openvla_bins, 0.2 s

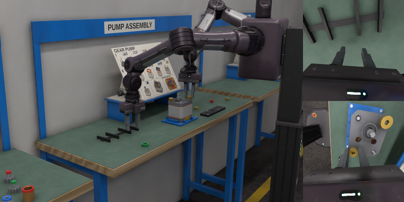R 197 -28 1920, -1 97 26, -91 -11 40, 25. L -87 118 1687, 0 97 26, 79 -15 59, 43. Base. Camera 1444, 1 -97 -26

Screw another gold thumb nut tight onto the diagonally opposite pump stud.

128 128 128 128 216 152 0 128 128 128 128 128 128 100 128 128 128
